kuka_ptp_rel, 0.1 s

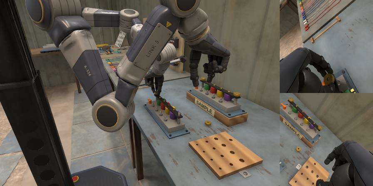R joints 50 36 -17 111 37 -110 -19, 442 -354 251, 0 0 -100, 99 17 0, 23, tips 15 21 124, 15 73 125, 7 44 74, -10 40 66, -21 39 59. L joints -19 80 -111 53 85 -103 165, 442 -27 87, 0 0 -100, 0 -100 0, 18, tips 15 -28 124, 24 -60 126, 6 -63 126, -10 -40 66, -21 -39 59. Torso joints 635. Base. Camera 130 -728 425, 28 87 -41, 94 -33 -5

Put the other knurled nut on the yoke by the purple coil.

R: GRIP(22.4)
L: PTP_REL {A1 0.03, A2 0.00, A3 0.01, A4 0.05, A5 -0.01, A6 0.00, A7 0.02}
L: GRIP(1.4)
L: SET_thumb({thumb_x 0.1, thumb_y -3.6, thumb_z -0.1})
L: SET_index({index_x -0.2, index_y 1.8, index_z -0.4})
L: SET_middle({middle_x 0.0, middle_y 1.7, middle_z -0.4})
L: SET_little({little_x 1.0, little_y 0.0, little_z -1.0})
